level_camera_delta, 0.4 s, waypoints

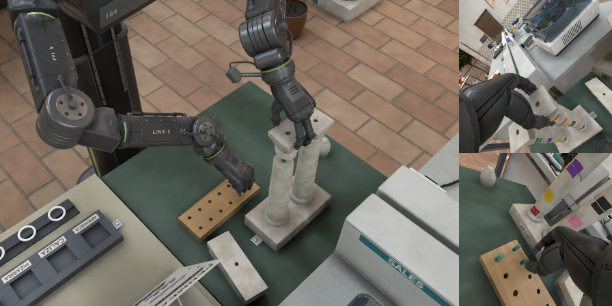R 23 1001 719, 1 100 0, 93 -1 -37, 9, tips 13 24 105, 13 54 105, 5 37 63, -8 34 55, -17 33 50. L 113 727 645, 0 100 0, -66 0 75, 50, tips 13 -8 105, 20 -70 106, 5 -70 105, -8 -36 47, -18 -35 43. Base. Camera 1067, 0 77 63, 100 0 0

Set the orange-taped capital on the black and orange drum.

R499505500499500501499t500500500m500500500r500500499l500500499 L500505500500500501485t503459487i498521496m499522493r500500500l500500500 B500500500
